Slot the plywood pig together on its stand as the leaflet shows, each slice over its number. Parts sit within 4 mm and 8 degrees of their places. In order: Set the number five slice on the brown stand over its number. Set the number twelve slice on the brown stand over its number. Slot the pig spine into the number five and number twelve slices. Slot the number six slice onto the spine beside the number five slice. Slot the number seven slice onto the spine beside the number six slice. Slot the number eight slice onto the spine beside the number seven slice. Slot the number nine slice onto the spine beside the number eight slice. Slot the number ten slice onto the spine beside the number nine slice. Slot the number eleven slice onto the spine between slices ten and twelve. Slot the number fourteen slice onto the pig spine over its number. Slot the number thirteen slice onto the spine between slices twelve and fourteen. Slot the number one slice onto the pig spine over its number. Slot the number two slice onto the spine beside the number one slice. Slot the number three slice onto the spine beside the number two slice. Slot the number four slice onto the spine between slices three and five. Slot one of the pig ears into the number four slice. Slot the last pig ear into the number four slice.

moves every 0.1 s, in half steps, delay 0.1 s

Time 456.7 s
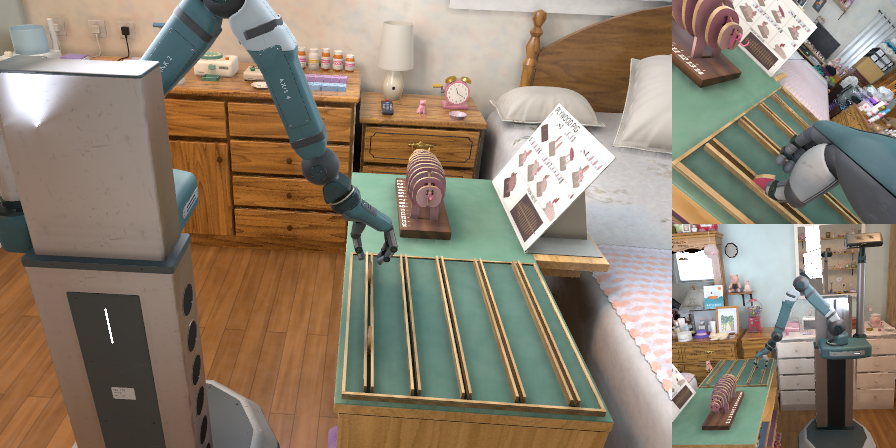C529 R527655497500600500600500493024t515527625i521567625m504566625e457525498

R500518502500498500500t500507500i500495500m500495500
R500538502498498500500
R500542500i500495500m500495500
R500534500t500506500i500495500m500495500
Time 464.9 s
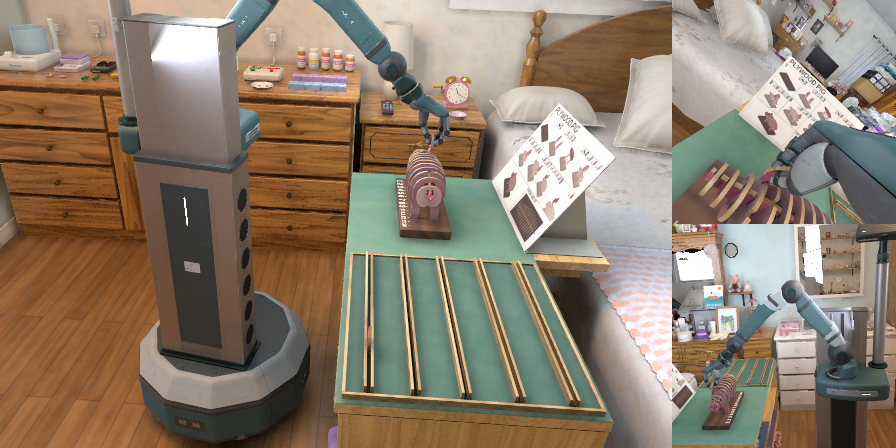C529 R574629607507600502599493489001t516540625i522555626m504556625e473523611

R500504500t502516494i498489495
R500508500
R500518500
R500526500
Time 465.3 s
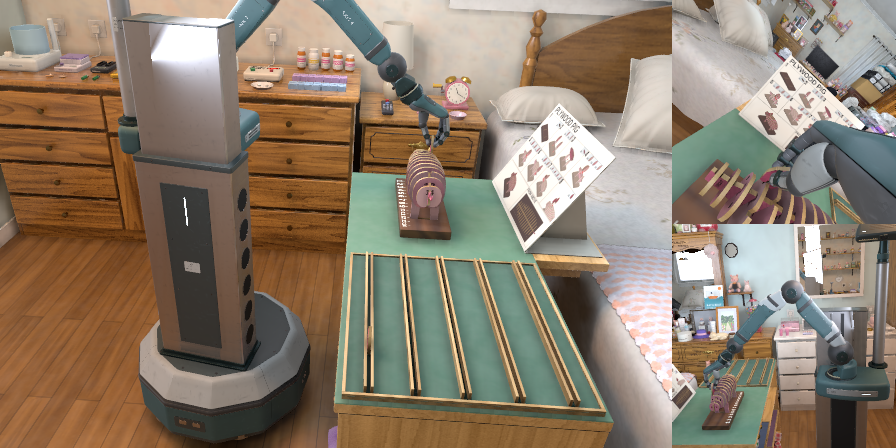C529 R573630607507600502599493489001t515540625i521555626m504556625e473523611

R500522500
hold
hold
hold
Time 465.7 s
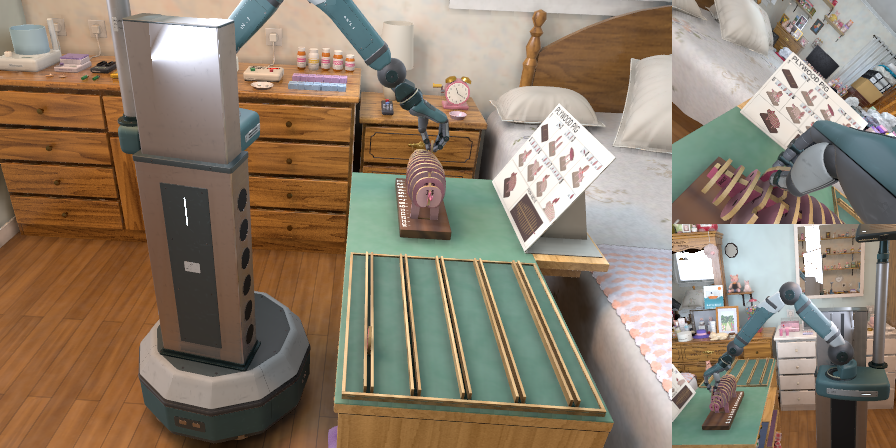C529 R574633607507600502599493489001t516540624i520556626m504556625e475525611

hold
R500504500t501512496i500491497m500496498
R502504499t500504499i500497499m500499499
R502502499t500499500i500501500m500501500
R500496500t500497500i499503500m500503500
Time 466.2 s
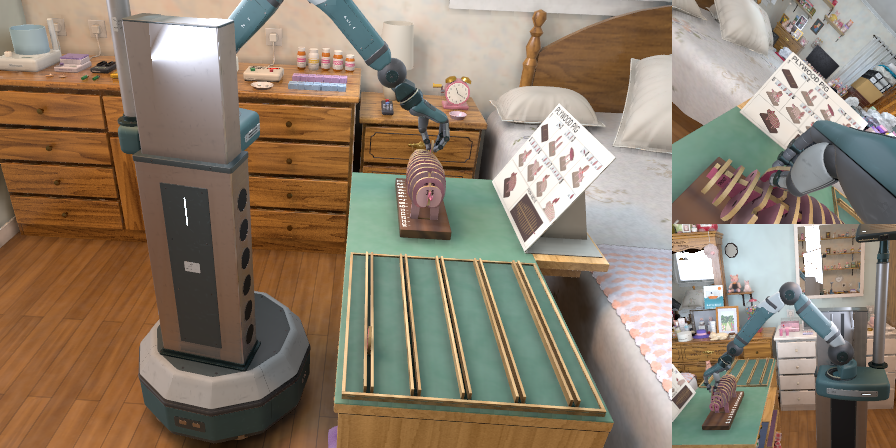C529 R574633607507600502599493489002t515540625i521557626m504557625e475525611

R498478501t500497500i500503500m500503500
R494454500
R477436500499498503500t500498500i500500499m501500500
R458432501498498507500t500498500i500499500m500499500
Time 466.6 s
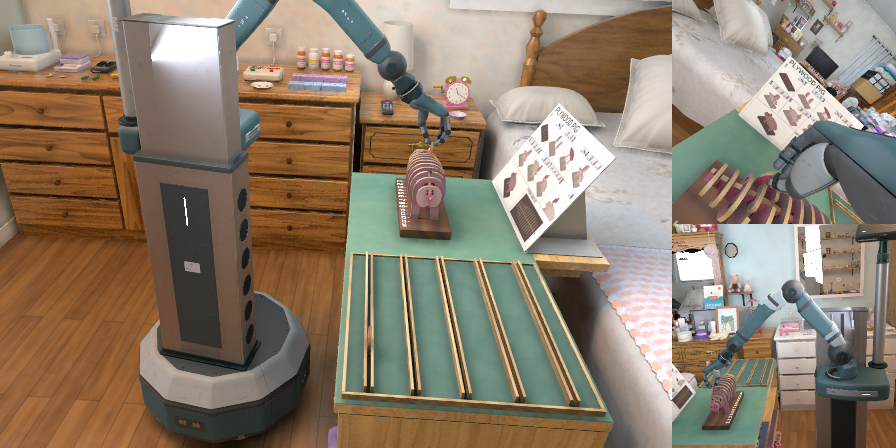C529 R573627607507600502599493489008t515537625i521560626m504560625e472523611

R443450503498498511500m500499500
R439472502498496511500
R460490501
R485498499
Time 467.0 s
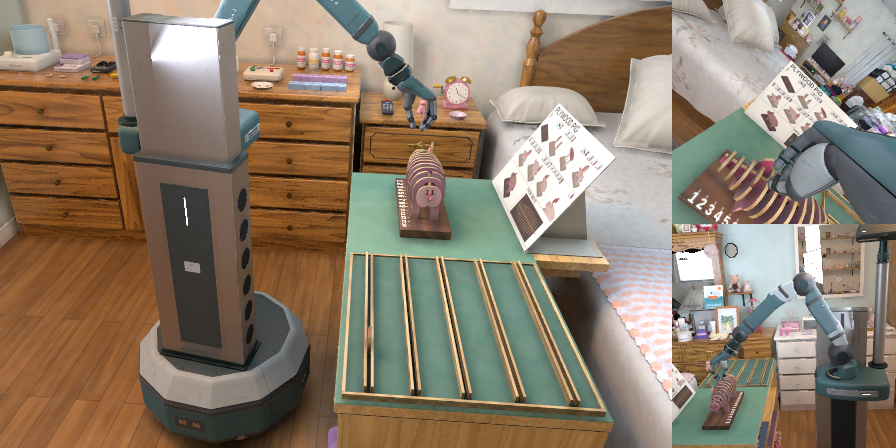C529 R561618608500600500600500492009t515535625i521559626m504559625e461516612

hold
R500502500501500502500
R500500500
hold
hold
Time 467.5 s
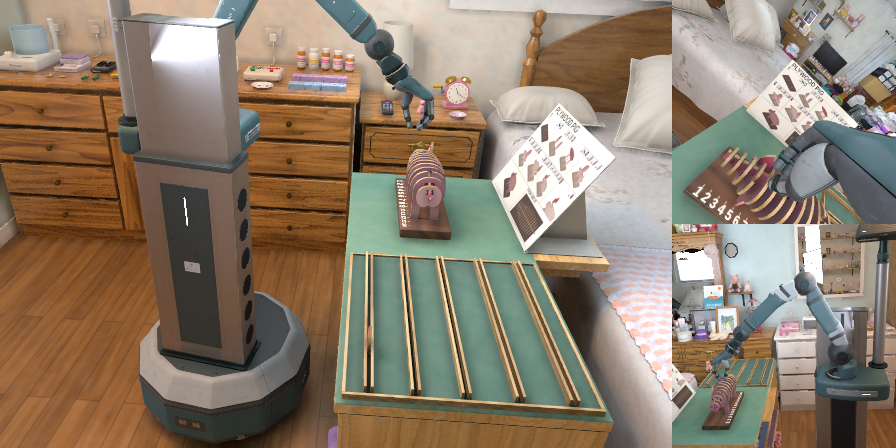C529 R561618608499600500600501492009t515535625i521559626m504559625e459515612

B497500500
B491500501
B484500501
B477500501
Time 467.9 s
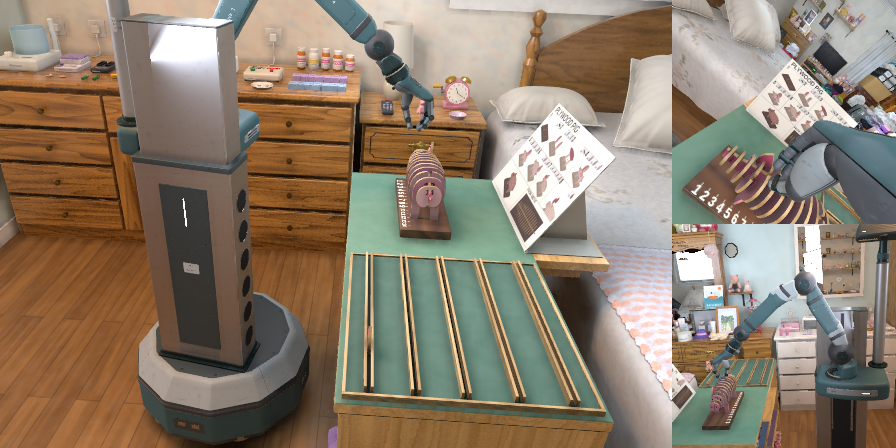C529 R560618606499600500600501492009t515535625i521559626m504559625e459515611

B470500501
B464500502
B458500502
B452500502
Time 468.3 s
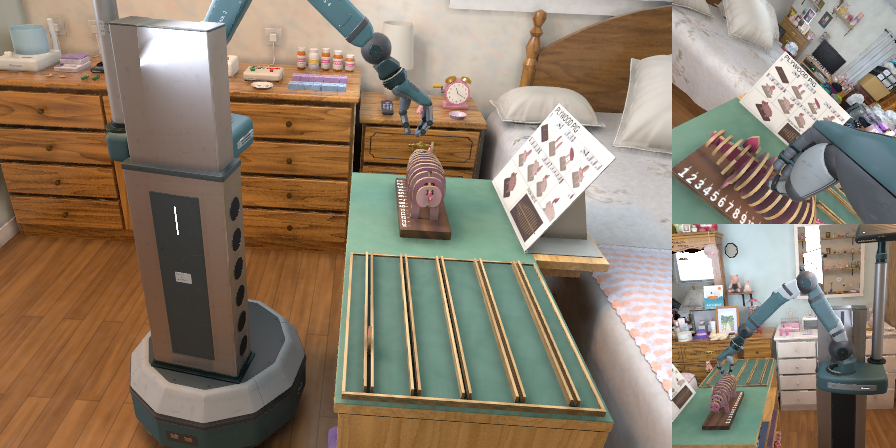C529 R557618593499600500600501492009t515535625i521559626m504559625e456515599

B447500502
B442500502
B438500503
B434500503
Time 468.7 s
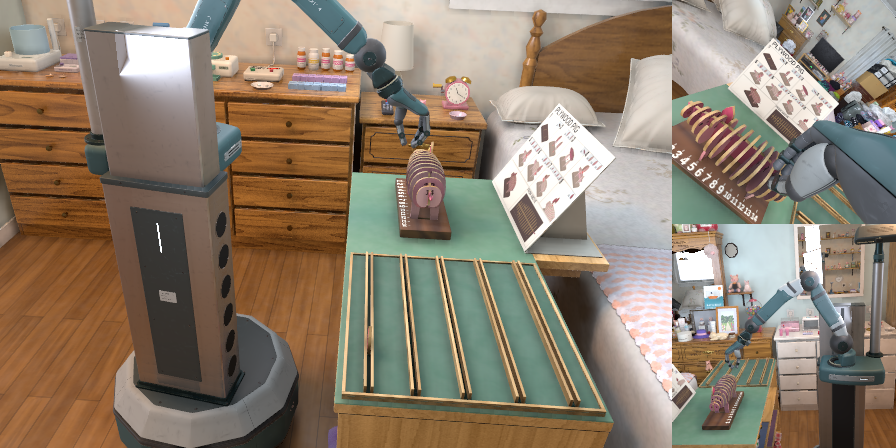C529 R552618572499600500600501493009t515535625i521559626m504559625e452515578

B431500503
B428500503
B426500503
B425500503
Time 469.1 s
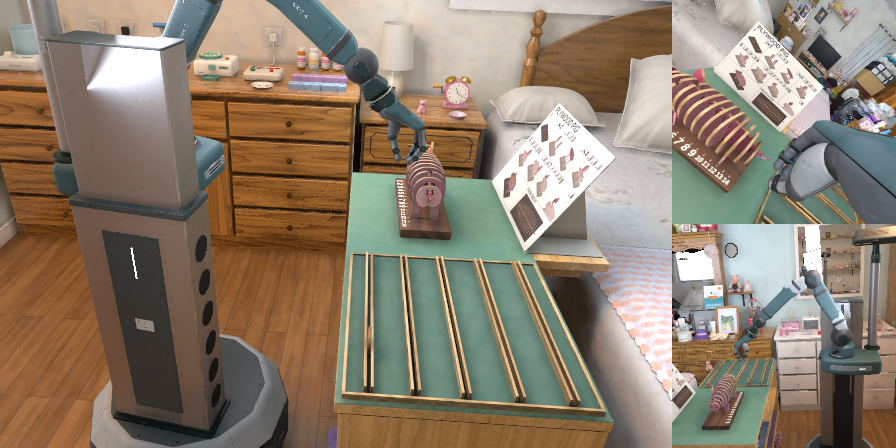C529 R546618544499600500600501493009t515535625i521559626m504559625e445515551

B425500503
B424500504
B424499503
B425499503
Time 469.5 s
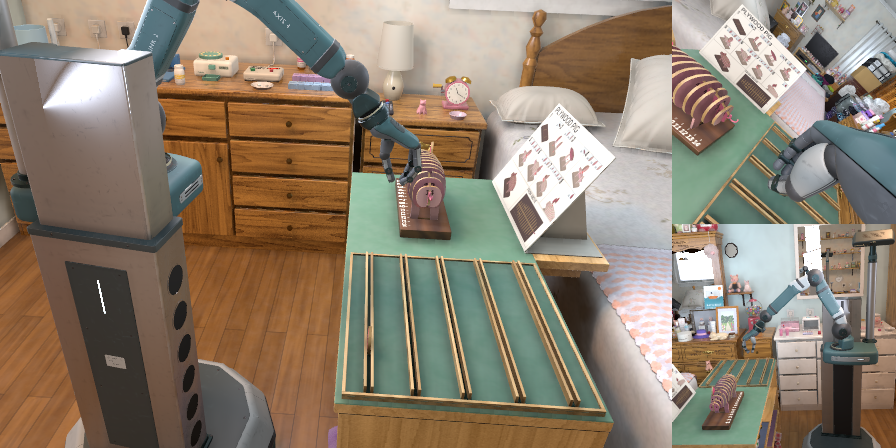C529 R539618515499600500600501494009t515535625i521559626m504559625e439515520

B428500502
B430500501
B433500502
B436500503
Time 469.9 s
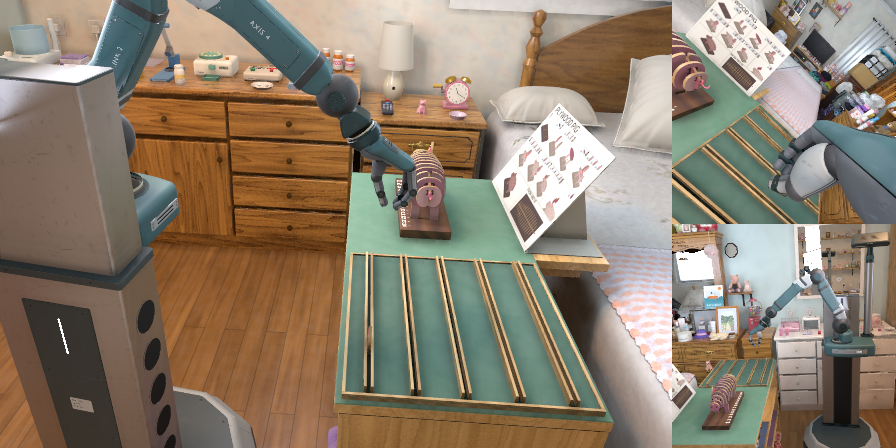C529 R533618486499600500600501495009t515535625i521559626m504559625e433515491

B440500502
B445500502
B450500502
B456500502
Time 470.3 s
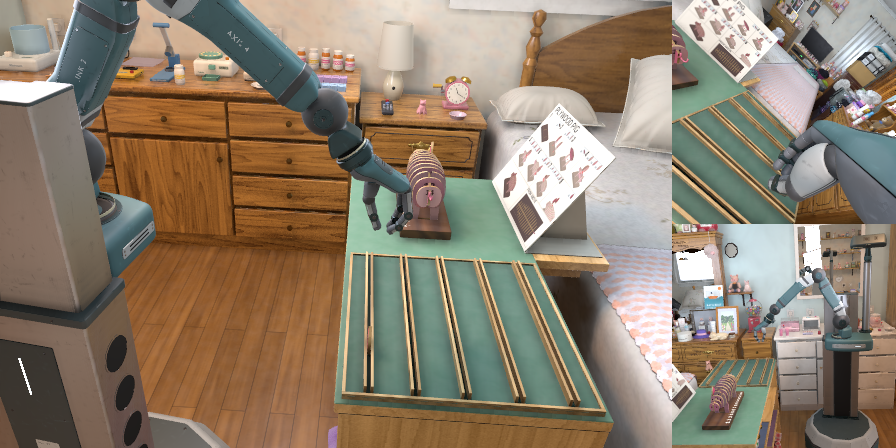C529 R528618463499600500600501496009t515535625i521559626m504559625e428515466

B462500502
B468500502
B474500501
B481500500
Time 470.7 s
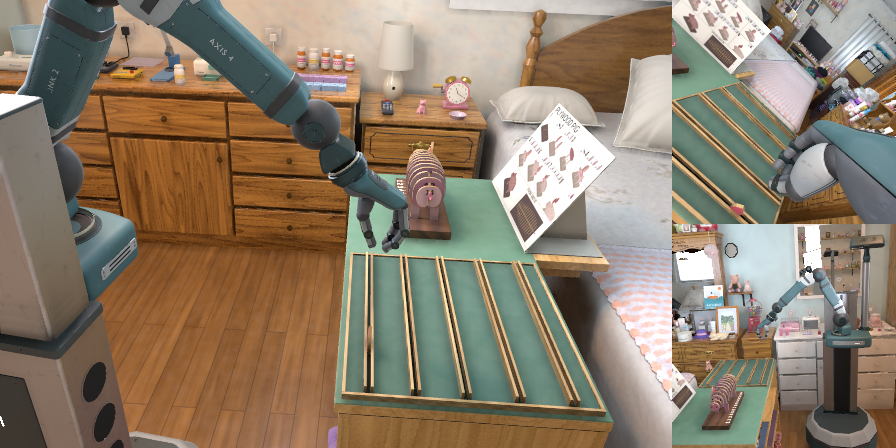C529 R525618449499600500600501496009t515535625i521559626m504559625e424515450

B488500500
B494500500
hold
hold
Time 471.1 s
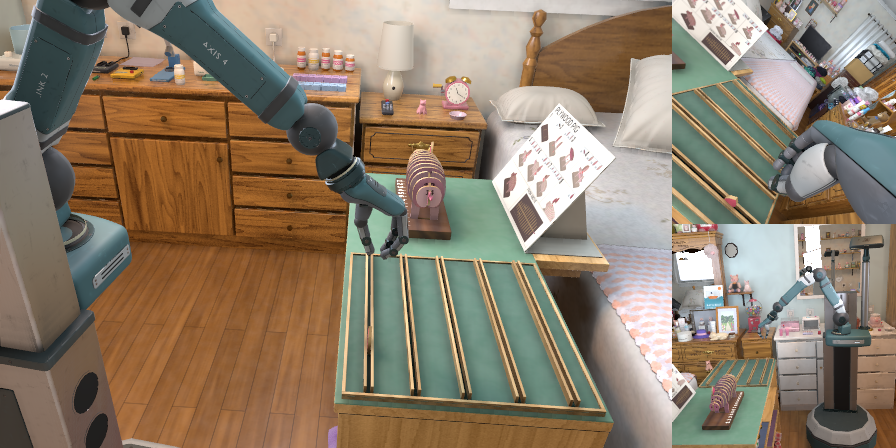C529 R524618444499600500600501496009t515535625i521559626m504559625e423515444

hold
hold
R500518500t500492500i500508500m500508500
R500540500
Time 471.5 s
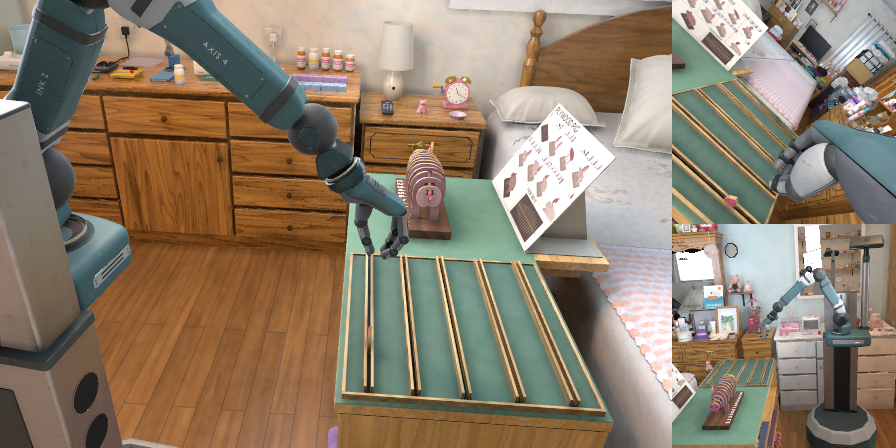C529 R525618444499600500600501496009t515535625i521559626m504559625e423515444

R499564498
R499578496
R497586497
R497590497
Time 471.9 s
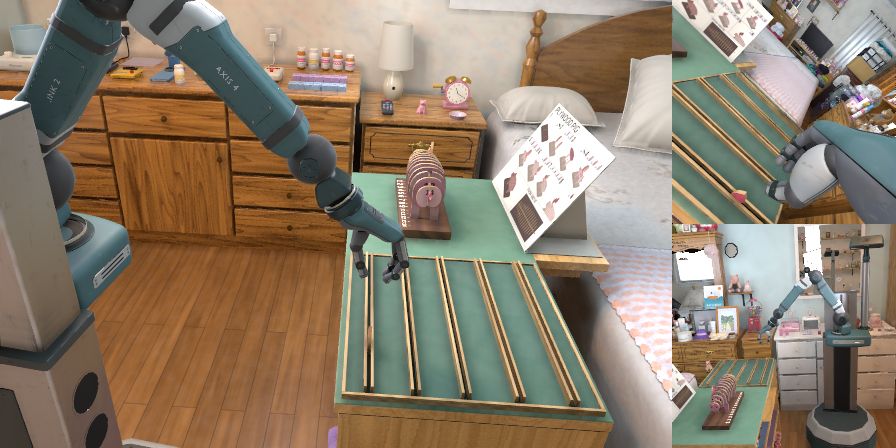C529 R524632444499600500600501496024t515527625i521567626m504567625e430519444

R499588498
R499582498
R499568498
R497550499
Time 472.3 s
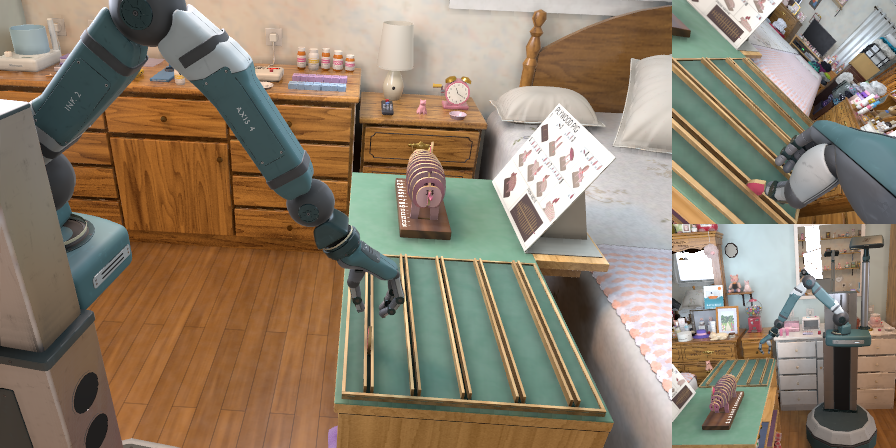C529 R524650444499600500600501496024t515527625i521567626m504567625e441526444

R499526498
R500508500
R500500500500500500500
hold
R500504500t500506500i500493500m500495500
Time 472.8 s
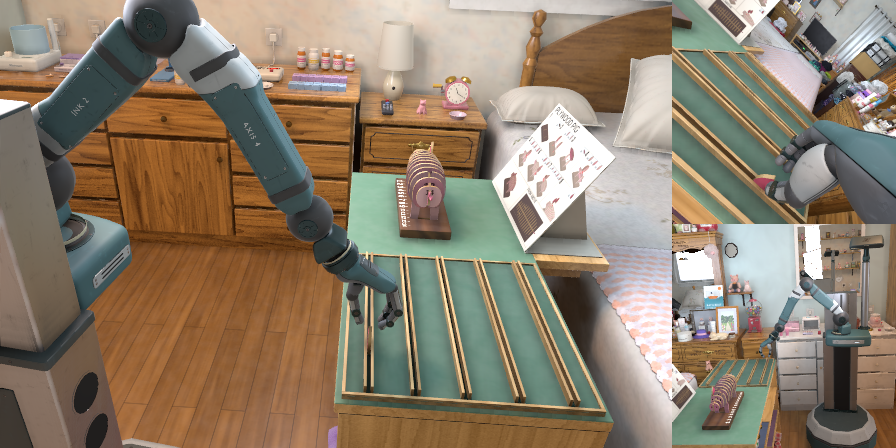C529 R524655444499600500600501496024t515527625i521567626m504567625e445530443

R500520500
R500538500t500506500i500493500m500495500
R500540500t500505500i500493499m500495500
R498534501t500505500i500493500m500495500
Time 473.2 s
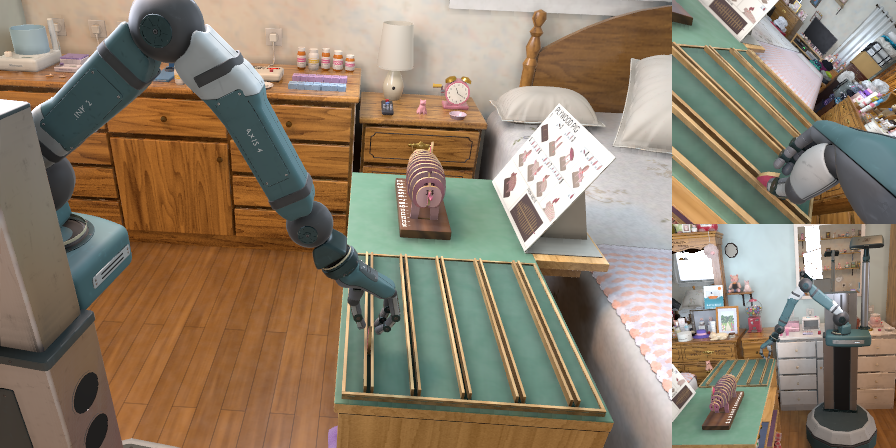C529 R524659444499600500600501496013t515533625i521560626m504562625e447532443

R498520501t500505500i500493500m500495500
Rt500505500i500494500m500494500
Rt500501500i500498499m500495500
Rt500503499i500497498
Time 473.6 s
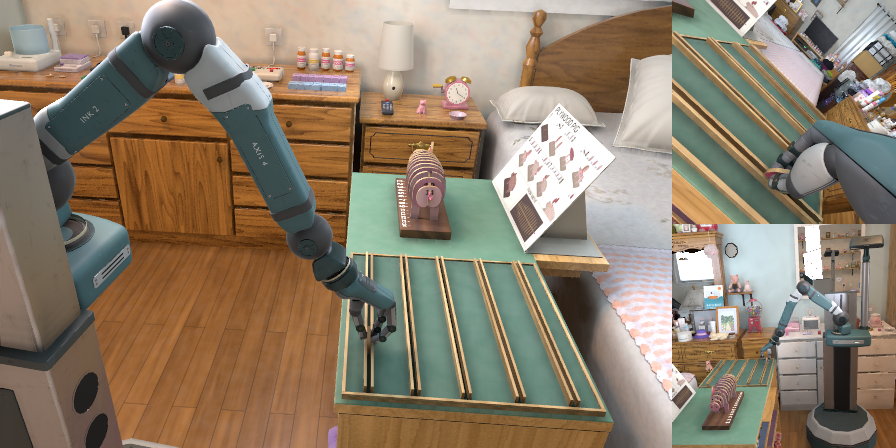C529 R524664444499600500600501496003t515537625i521555627m504556626e450535443

Rt501509497i500491497m500498498
Rt501515495i499488496m501497498
Rt502519493i499486495m501496497
hold
hold
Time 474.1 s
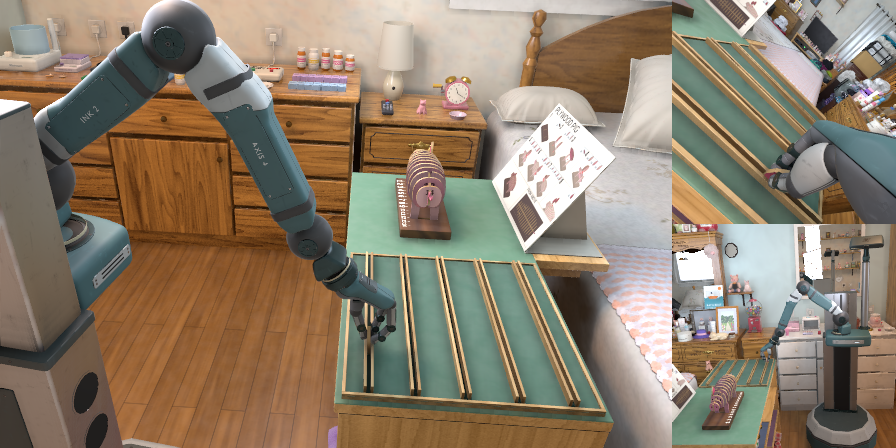C529 R524664444499600500600501496001t515537625i522553626m505554625e450535443

R498498501500500500500
R498490501
R498476501
R498458501
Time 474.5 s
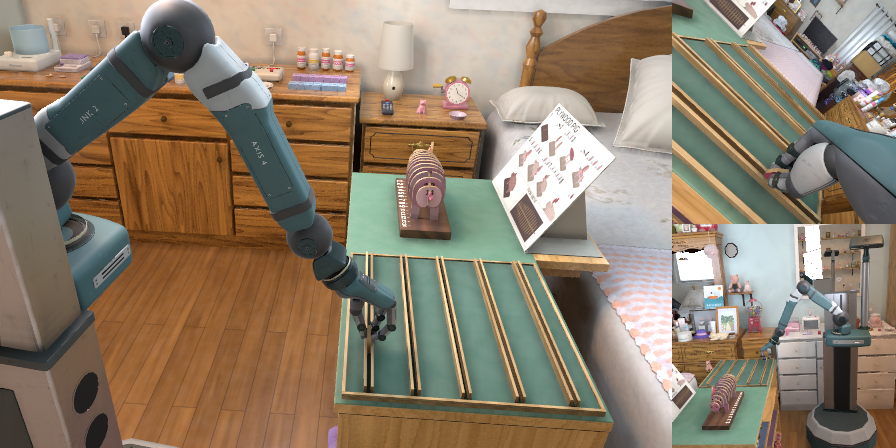C529 R524663444500600500600500496001t516537625i523553626m505554625e450535443

R498440501
R504420501
R508404499499500498500
R510394499499498496500
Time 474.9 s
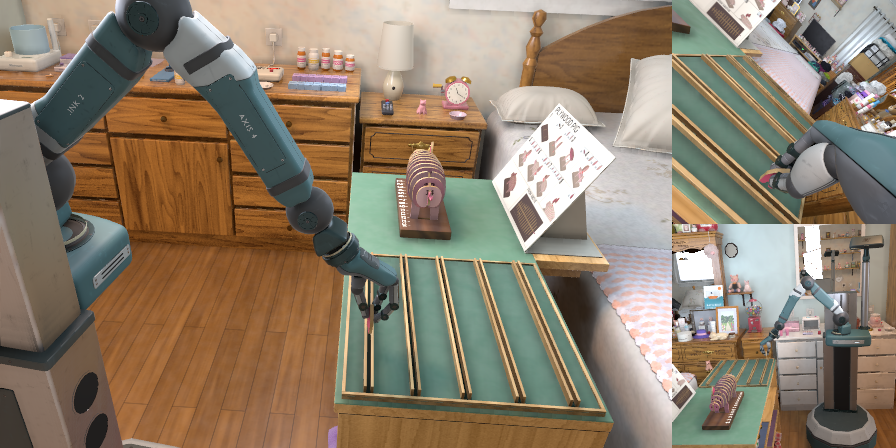C529 R524649444500600500600500496001t515537625i522552626m505555625e443528443

R512392498
R516392497499498498500
R516396497499498496500
R514408497499498496500
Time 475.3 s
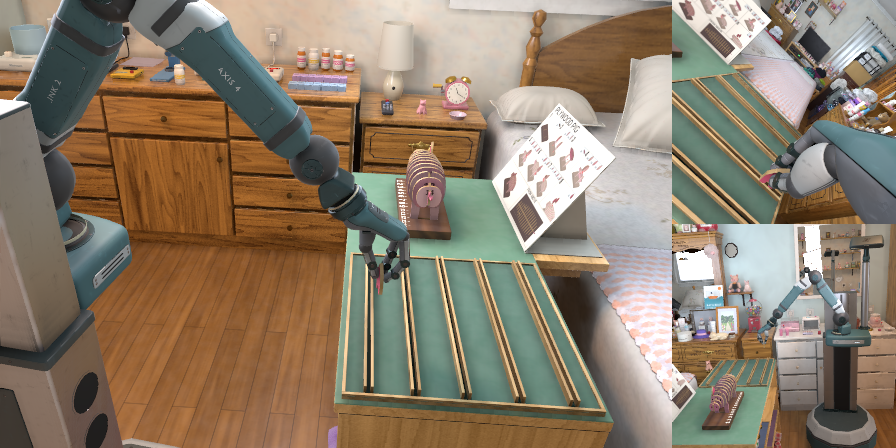C529 R527626443502600499600498497001t515537625i522552626m505555625e431519444

R510426499
R506458500t504518493m500494497
R502486499500498500500
hold
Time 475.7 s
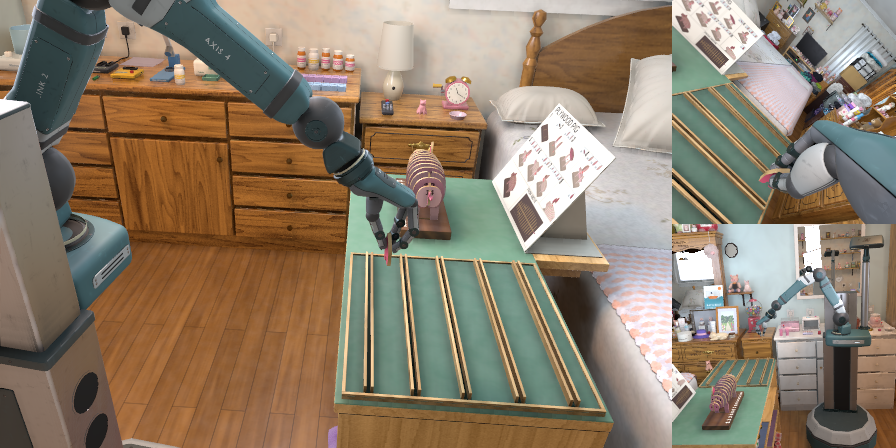C529 R529614443504600498600496498001t515537625i522552626m505555625e424515444

R500502500500500500500
hold
B503500500
B508500500
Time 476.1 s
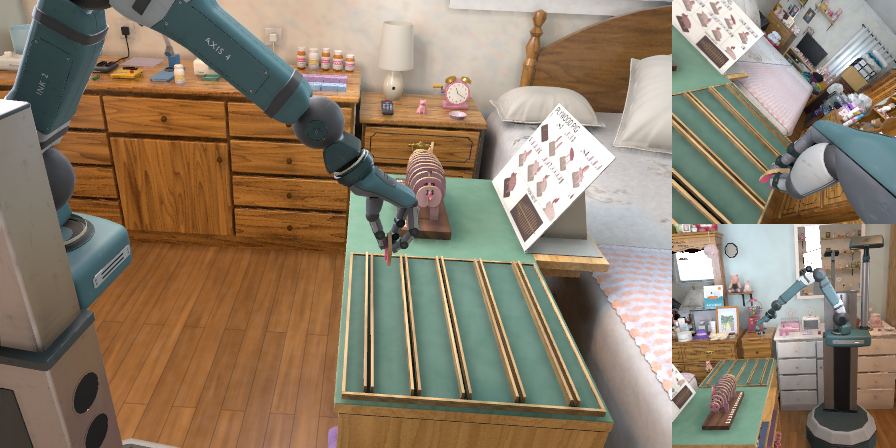C529 R529614443504600498600496498001t515537625i522552626m505555625e424515444

B515500499
B522500499
B529500498
B535500498
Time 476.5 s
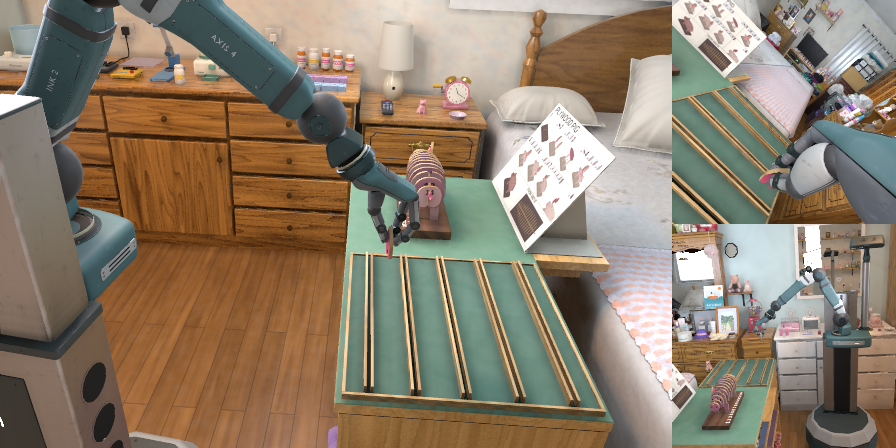C529 R530614449504600498600496498001t515537625i522552626m505555625e425515450

B540500497
B545500497
Rt505519494 B551500497
B555500497
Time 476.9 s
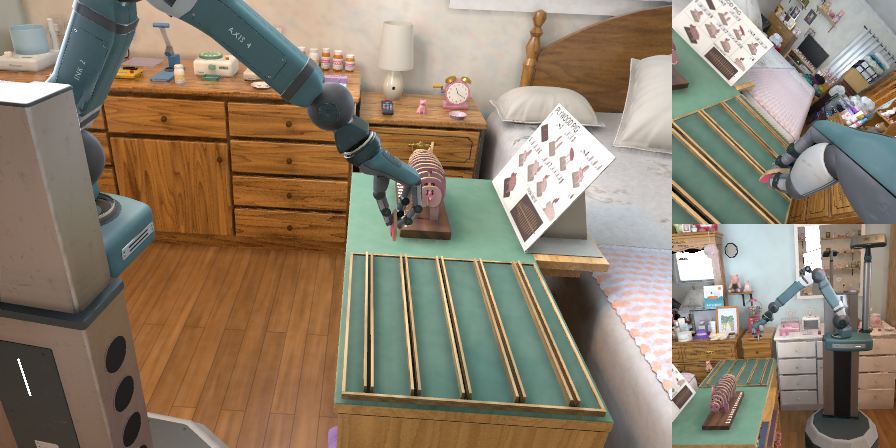C529 R534614465504600498600496497001t515537625i522552626m505555625e428515465

B560500496
B564500496
B568500496
B570500496
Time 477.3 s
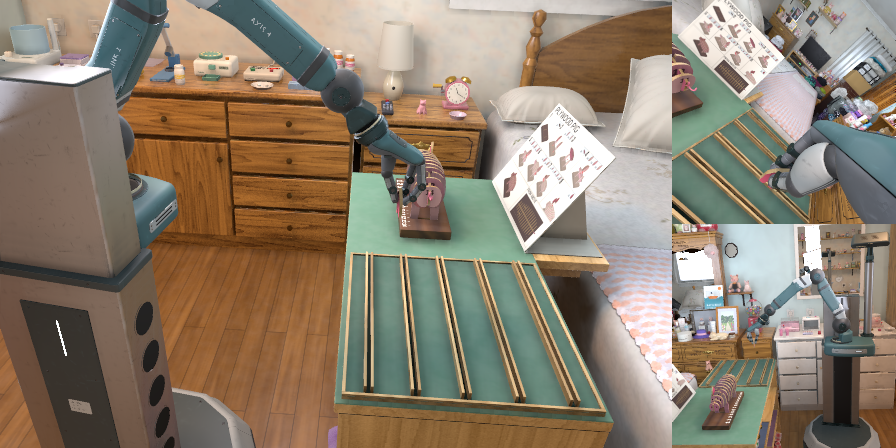C529 R539614489504600498600496496001t516537625i523552626m505555625e433515489

B572500495
B574500495
B576499495
B577499496
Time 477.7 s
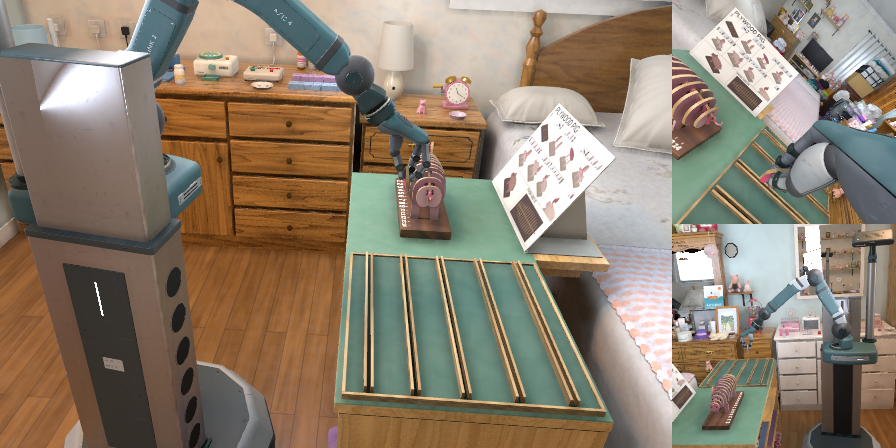C529 R545614517504600498600496495001t516537625i523552626m505555625e439515518

B576500497
B576500498
B575500496
B574500495
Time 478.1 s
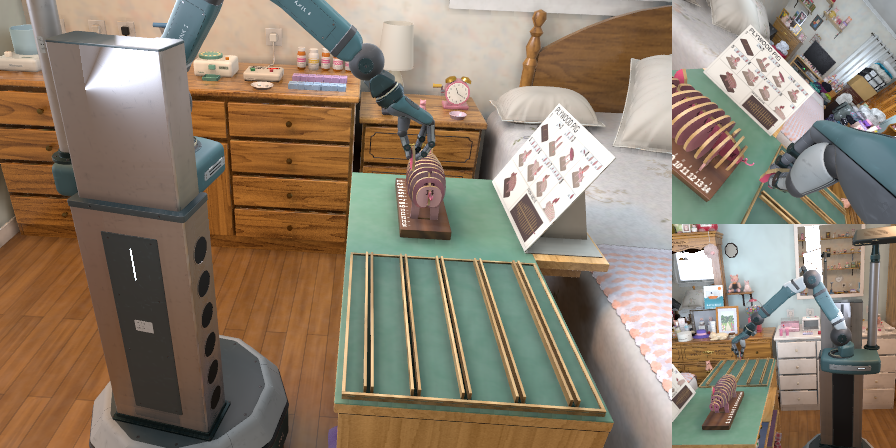C529 R552614547504600498600496494001t516537625i523552626m505555625e446515549

B572500496
B569500495
B565500496
B561500496
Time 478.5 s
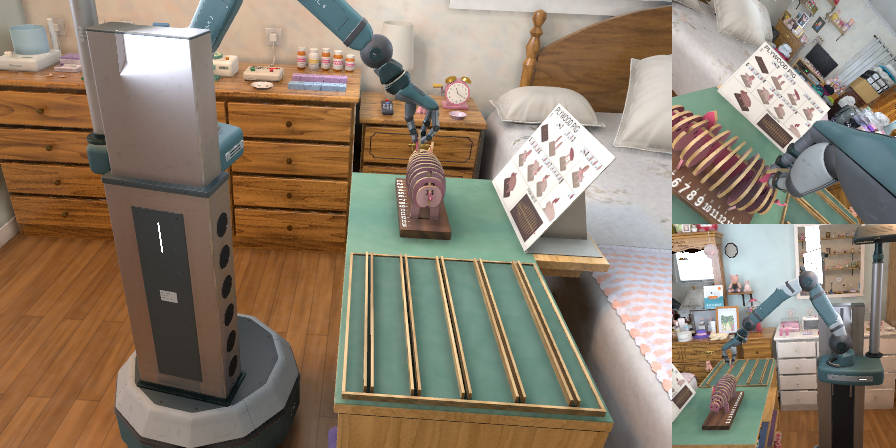C529 R559614574504600498600496493001t516537625i523552626m505555625e453515578

B558500497
B554500496
B548500497
Rt505519493m500495498 B543500497
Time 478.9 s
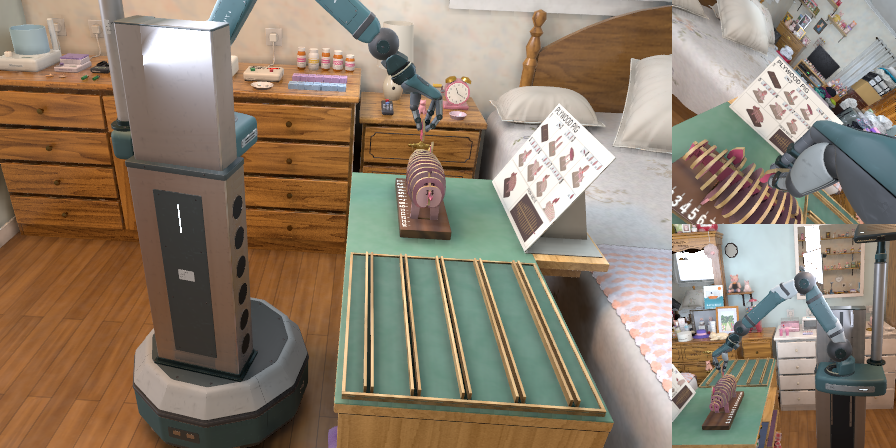C529 R565614596504600498600496492001t516537625i523552626m505555625e459515601

B537500498
B531500498
B525500499
B519500499
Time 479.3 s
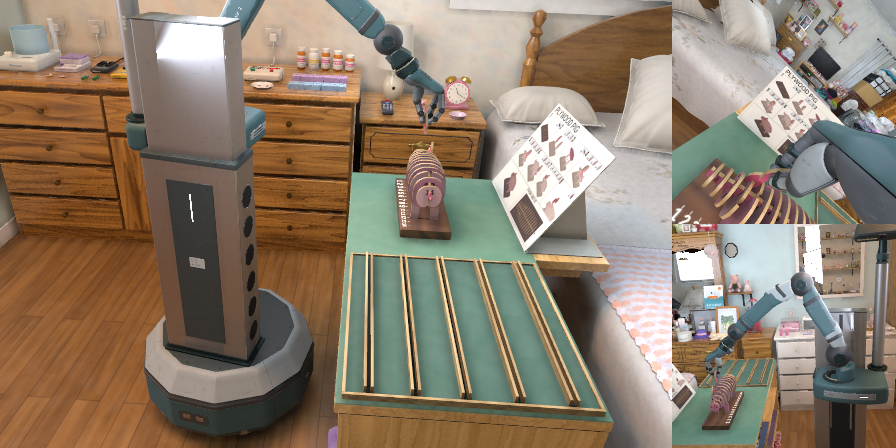C529 R568614609504600498600496491001t516537625i523552626m505555625e463515616

B513500499
hold
hold
hold
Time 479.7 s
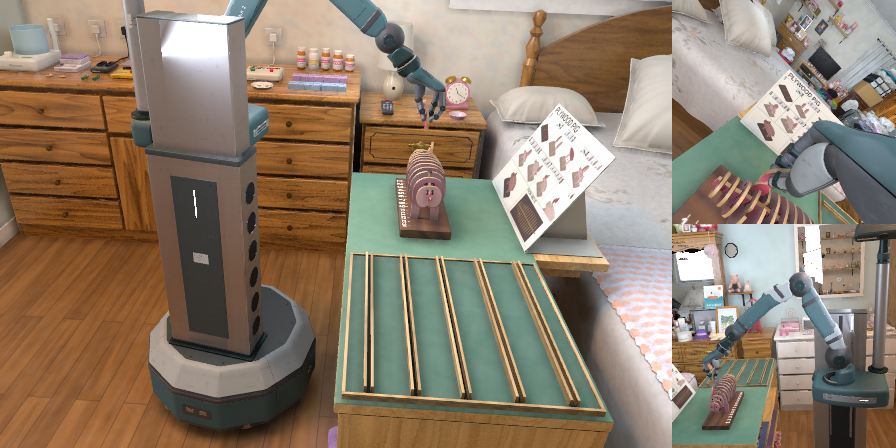C529 R570614613504600498599496491001t516537625i523552626m505555625e465515622

hold
hold
hold
hold
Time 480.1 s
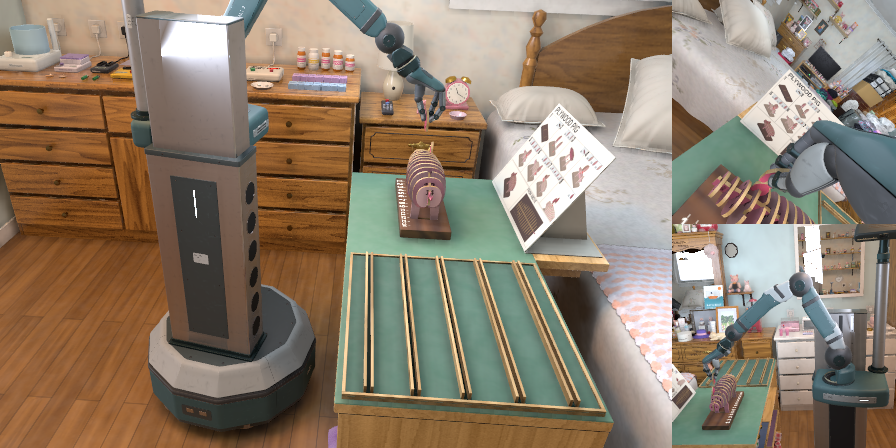C529 R570614613504600498599496491001t516537625i523552626m505555625e464515622

B503500500
B514500500
B529500499
B541500499
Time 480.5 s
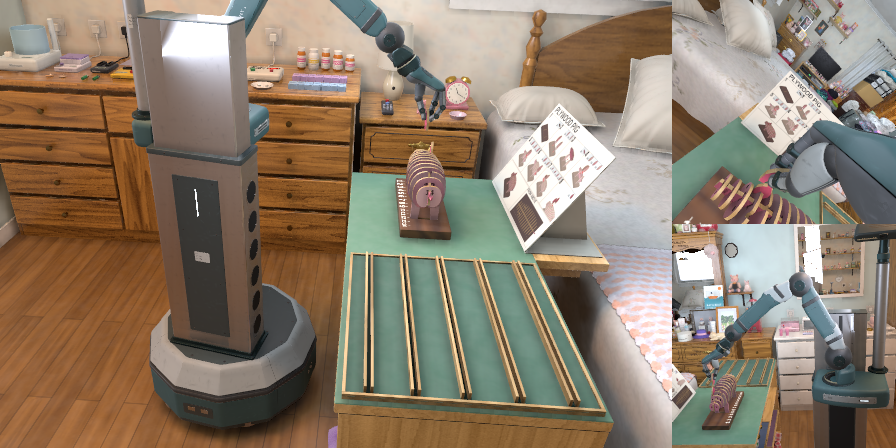C529 R570614616504600498600496491001t516537625i523552626m505555625e465515624

B543500499
B536500499
B520500499
hold
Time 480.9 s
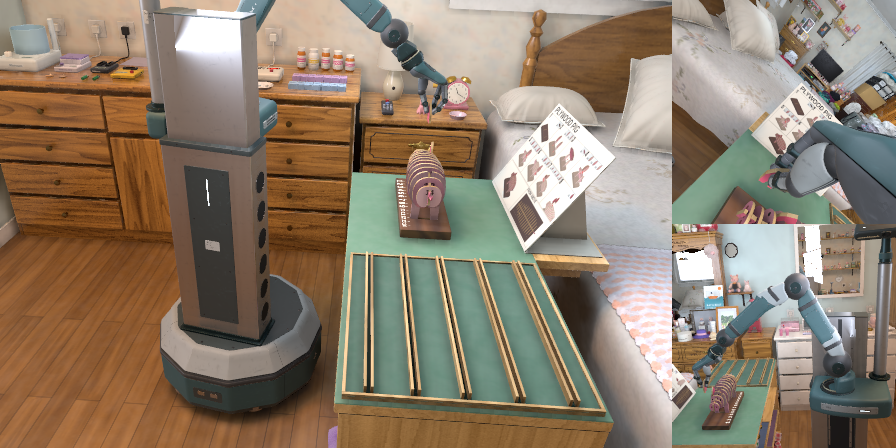C529 R575614632504600498599496491001t516537625i523552626m505555625e469515639

hold
Rt506520492
hold
hold
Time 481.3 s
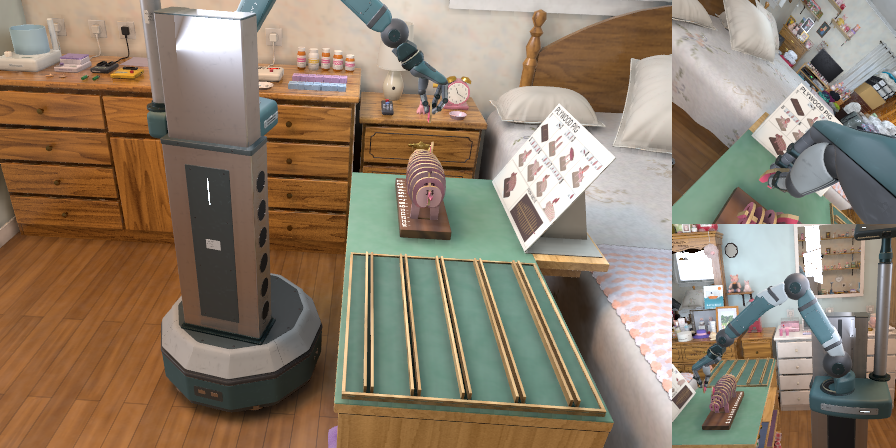C529 R575614632504600498599496491001t516537625i523552626m505555625e469515641

hold
R492500482500504500500
R483500464500508500500
R474500442501512502500
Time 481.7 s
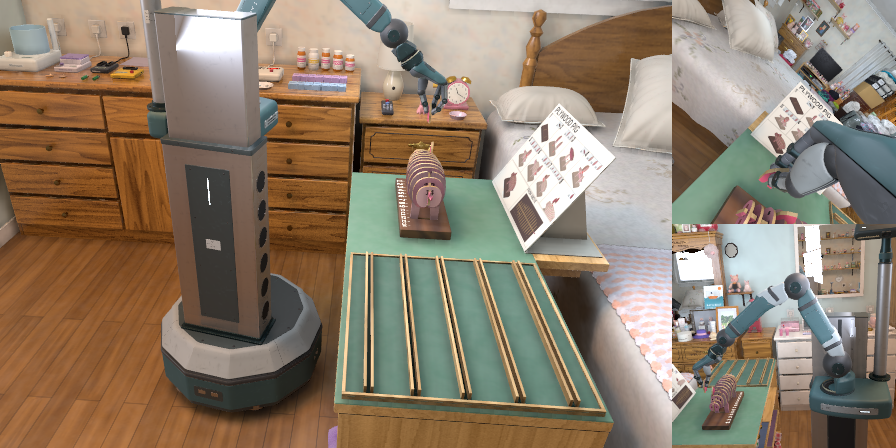C529 R574614630504600498599496489001t517537625i523552626m505555625e469515641

R468500427499514503500
R464504418499516503500
R463512420499516503500
R471536441501512502500
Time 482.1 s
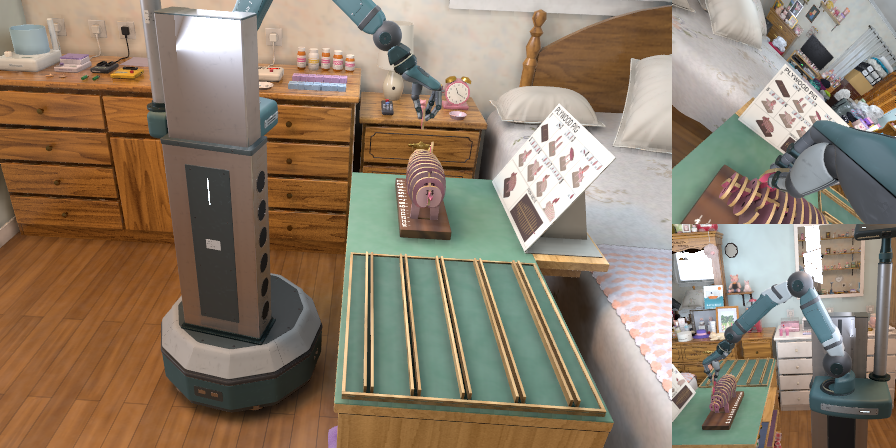C529 R567615615502600497598498478001t517537625i523552626m505555625e466514637

R485556463500508500500
R493558483
R497542493
R497522497
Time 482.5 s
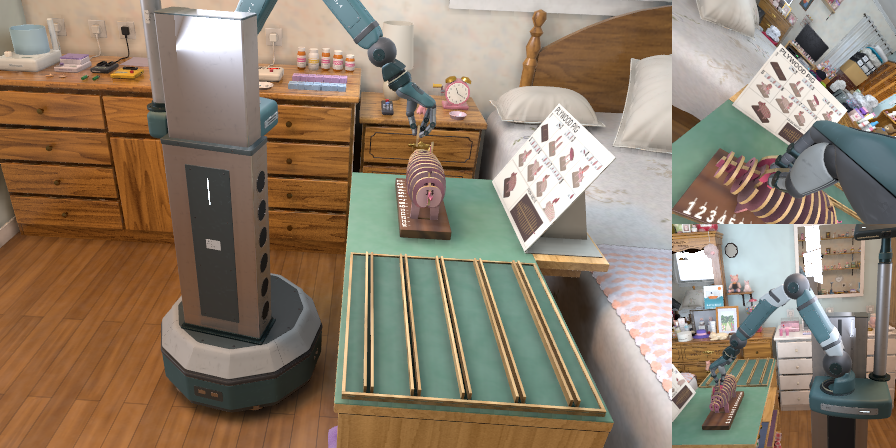C529 R564625609501600497596498474001t517537625i523552626m505555625e469516634

hold
hold
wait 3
R502498499
hold
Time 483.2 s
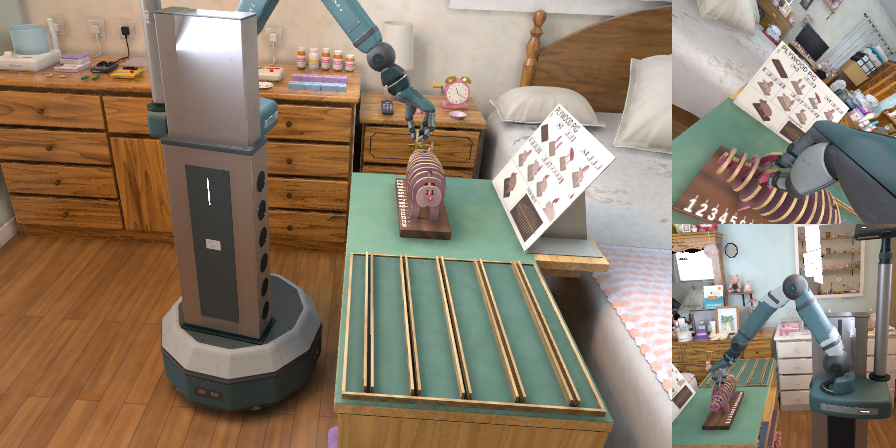C529 R564626608501600497596498474001t517537625i523552626m505555625e470516634

R499500498
hold
R500500500
hold
R501502502
R501506502
R501514502
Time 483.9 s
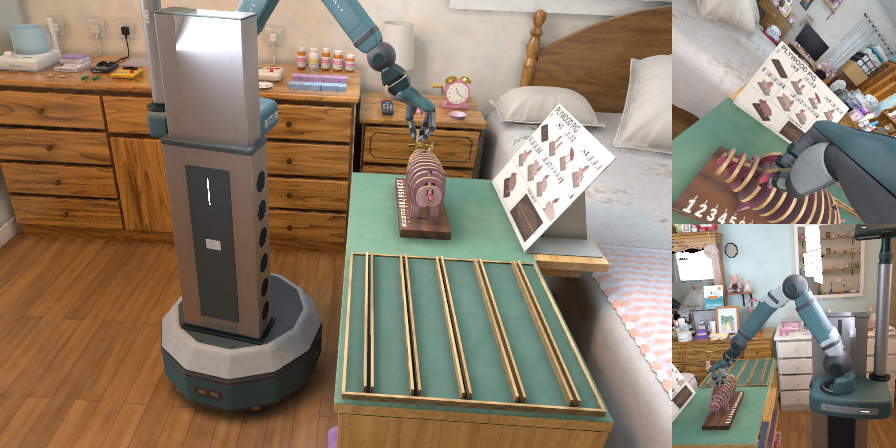C529 R564626608502600497596498474001t517537625i523552626m505555625e471517634

R501520502
R500514500
R500506500
Rt504520493
